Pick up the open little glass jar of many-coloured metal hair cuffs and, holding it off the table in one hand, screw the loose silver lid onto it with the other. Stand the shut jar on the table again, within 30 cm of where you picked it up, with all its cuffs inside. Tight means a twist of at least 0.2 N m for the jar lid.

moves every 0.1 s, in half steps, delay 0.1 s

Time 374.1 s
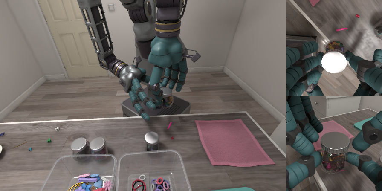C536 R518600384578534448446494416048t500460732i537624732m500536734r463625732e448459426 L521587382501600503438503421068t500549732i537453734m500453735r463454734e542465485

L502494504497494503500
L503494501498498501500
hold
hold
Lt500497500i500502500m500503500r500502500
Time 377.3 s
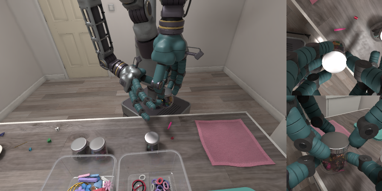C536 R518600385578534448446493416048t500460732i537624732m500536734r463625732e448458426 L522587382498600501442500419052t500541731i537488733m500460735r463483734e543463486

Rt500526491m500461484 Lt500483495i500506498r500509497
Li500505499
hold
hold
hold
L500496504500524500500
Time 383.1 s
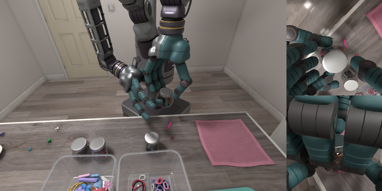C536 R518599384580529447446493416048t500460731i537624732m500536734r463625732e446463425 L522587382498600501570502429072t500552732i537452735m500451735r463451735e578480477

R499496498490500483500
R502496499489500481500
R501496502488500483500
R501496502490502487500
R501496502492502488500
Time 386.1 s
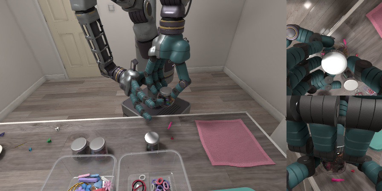C536 R519598384582518445445493417048t500460731i537624732m500536734r463625732e442472422 L522587382498600501570502429055t500543732i537465734m500460735r463464734e578481477

Li500505500r500505500
Lt500501500i500505500r500505500
Li500505500r500505500
Li500505500r500505500
Li500505500r500505500
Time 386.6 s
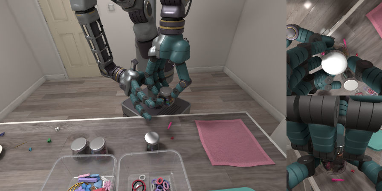C536 R519598384582518445445493417048t500460731i537624732m500536734r463625732e442472422 L522587382498600501570502429057t500545731i537472734m500459735r463472734e578481477

Li500505500r500505500
Li500505500r500505500
Li500505500r500505500
Li500505500r500505500
Li500505500r500505500
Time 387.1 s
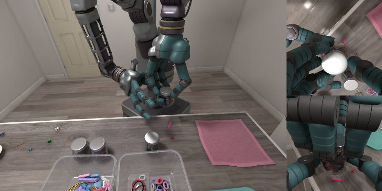C536 R519598384582518445445493417048t500460731i537624732m500536734r463625732e442472422 L522587382498600501570502429057t500545731i537479734m500459734r463479734e578481477

Li500505500r500505500
Li500505500r500505500
Li500505500r500506500
Li500505500r500501499
Li500506500
L502498504500504500500t500496500i500502499m500502500r500504499
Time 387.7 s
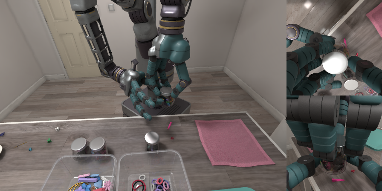C536 R519598384582518445445493417048t500460731i537624732m500536734r463625732e442472422 L522587382498600501570502429058t500546732i537486735m500460734r463483735e578481477

L500498504500510500500t500486497i500506497m500507499r500510497
L499496503498518501500t500477493i500511494m500512497r500515495
L502496504497524499500t500474492i500513494m500513497r500516494
L502498504499526498500t500475492i500513495m500514496r500517494
L502498504500528500500
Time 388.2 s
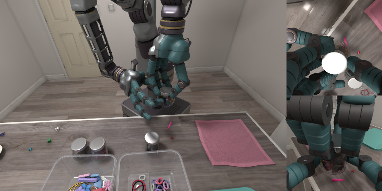C536 R519598384581518444444494417048t500459732i537624732m500535733r463625732e442472422 L521587382498600500559501419053t500542731i537489734m500461734r463485735e579481477

L501498502500526500500m500515496
Rm500464487 L502496504499524498500r500515494
L502496504499520498500
L501498502499516498500i500515494r500512495
L501498502
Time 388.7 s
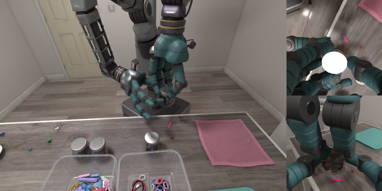C536 R519598384581518443444494418048t500458732i537624732m500535733r463625732e442472422 L522587382497600501544502410052t500542731i537486735m500461734r463489734e580482477

Li500517493r500509496
hold
hold
L502498504499512498500
L502498504499518498500
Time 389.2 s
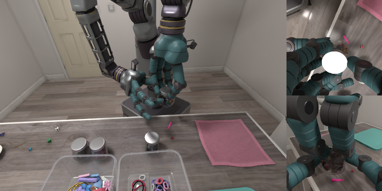C536 R519598383581518443444493418048t500458732i537624732m500535733r463625732e442472422 L521587382497600501542502409052t500542731i537486735m500462734r463490734e580482477

L502498504499520498500e497518493
L502498504499518498500
Li500519492r500505498
hold
hold
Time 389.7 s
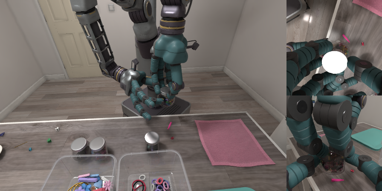C536 R519598384580518443443493418048t500458732i537624732m500534733r463625732e442472421 L521587382498600501532502405051t500542731i537484736m500462734r463492732e580484477

Lt500487497i500510496m500507498r500502499
Lt500501500i500501500m500501500r500501500
Li500499500m500499500r500499500
Rt500529490m500465488 Lt500501500i500499500m500498500r500497500
Lt500501499i500499499m500497500
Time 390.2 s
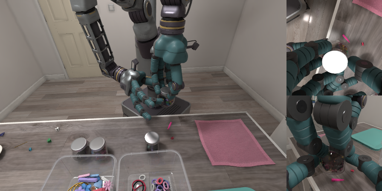C536 R519598384581518444444493417048t500458732i537624732m500535733r463625732e442472421 L522587382498600501531502405055t500545731i537482736m500461734r463494732e580483477

Lt500502500i500499499m500497500r500494501
Lt500509500i500489499m500492500r500485502
L500496504500502500500t500517500i500487497m500487500r500470502
Rm500463486 Lt500515500i500475498r500457502
Lt500508500i500477499m500494500
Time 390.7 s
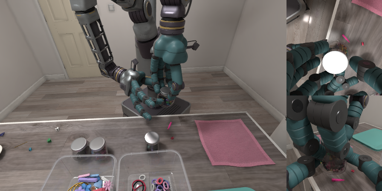C536 R519598384581518445445493417048t500461731i537624732m500537734r463625732e442472422 L522587382498600501530502405076t500555731i537471734m500451734r463474733e580484477

Lt500500501i500484501m500501500r500482501
Lt500496501m500503500r500497501
Lt500495501m500504500r500503501
Lt500495500m500503500
Lt500495500
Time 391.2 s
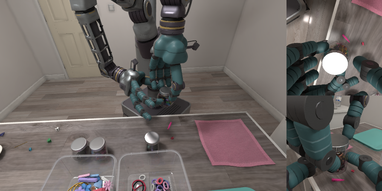C536 R519598384582518445445493417048t500461731i537624732m500537734r463625732e442472422 L522587382498600501530502405078t500556732i537452735m500450734r463451735e580484477

Lt500495500
Lm500501500
hold
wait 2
L499494503
L500488504
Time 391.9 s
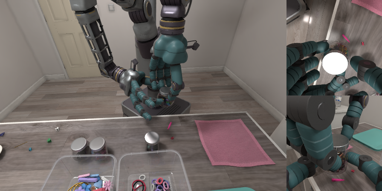C536 R519598384582518445445493417048t500461731i537624732m500537734r463625732e442472422 L522587382498600501530502405071t500551732i537452735m500452734r463452735e580483477

L502478504
Rt500526491m500461485 L504466505
L508454507
L515442513
R496496502 L527436516
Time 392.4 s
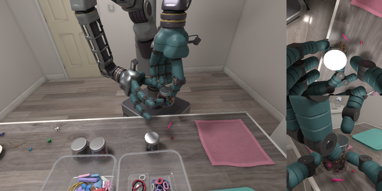C536 R519598384582518445445493417048t500461731i537624732m500537734r463625732e442472422 L523579382498600501530501405071t500551732i537452735m500452734r463452735e582478479

R490496502500502500500 L539436522
R478498501500506500500 L550442528
R462498500500510500500 L556450532
R445500499499514498500 L564460535
R430502497499518498500 L565466536e552484527
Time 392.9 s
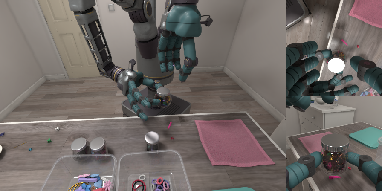C536 R512598383579518441441494420048t500461731i537624732m500537734r463625732e439472423 L535565389498600500530500405071t500551732i537452735m500452734r463452735e594467487

R421504496498520501500 L568474537e554490526
R421504494498520501500 L570480538
R422506492499520498500 L569484536
R422508492499522498500 L564490535
R422510492500522500500 L555494530
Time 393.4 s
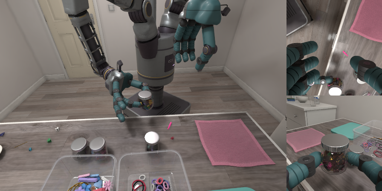C536 R491601380567517428428494431048t500461731i537624732m500537734r463625732e430476427 L553560398498600500530500405071t500551732i537452735m500452734r463452735e610461497

R421510490500522500500 L544494524502500499500
R423512489500522500500 L531494519
R424514488500522500500 L519496513
R424516488500522500500 L510498508
R424516488498522501500
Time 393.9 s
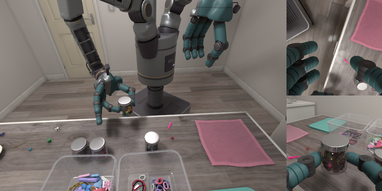C536 R469605376552518416416494447048t500461731i537624732m500537734r463625732e423481430 L563559402498600500530501405071t500551732i537452735m500452734r463452735e616459502

R425520486498522501500 L502496504
R430524486500522500500
R436526485500520500500
R447528489500518500500
R458526490500516500500
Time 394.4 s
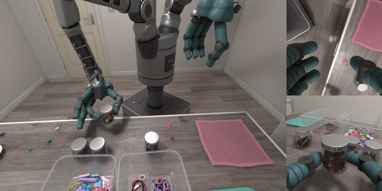C536 R450613371536517408407494462048t500461731i537624732m500537734r463625732e417489431 L563559403498600501530501405071t500551732i537452735m500452734r463452735e616459501

R472524491501514502500
R483518492501510502500
R494512496
R498506501500504500500
hold
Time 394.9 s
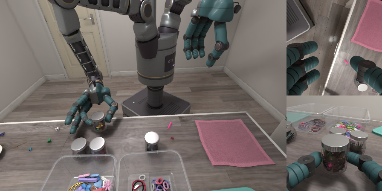C536 R444619369528517406405494470048t500461731i537624732m500537734r463625732e416495431 L563559403498600501530501405071t500551732i537452735m500452734r463452735e616459501

hold
hold
hold
R501500502
R501506502
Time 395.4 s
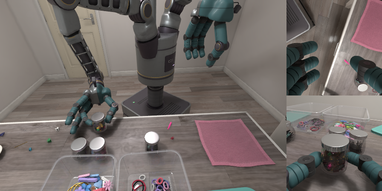C536 R444619369527517405404494471048t500461731i537624732m500537734r463625732e416495431 L563559403498600501530501405071t500551732i537452735m500452734r463452735e616459501

R499512503
R499516503
R500516504
R501512502
R499508503
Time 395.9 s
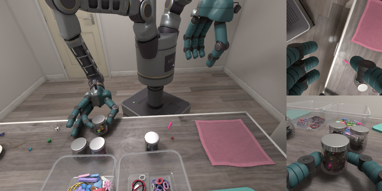C536 R444624369528517405404494471048t500461731i537624732m500537734r463625732e415500430 L563559403498600501530501405071t500551732i537452735m500452734r463452735e616459501

R502506504
R500502504
R499500503
R499500503
hold
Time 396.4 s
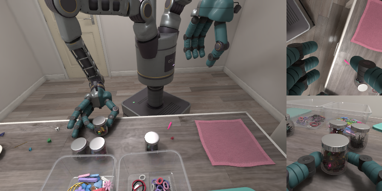C536 R444626369527517405405493471048t500461731i537624732m500537734r463625732e415502430 L563559403498600501530501405071t500551732i537452735m500452734r463452735e616459501

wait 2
R499502503t500519494m500469489
Rt500507498m500489497
Rt500499500m500501500
Rt500499500m500501500
Rt500498500m500501500
Rt500498500m500501500
Rt500494500i500507497m500505500r500508496
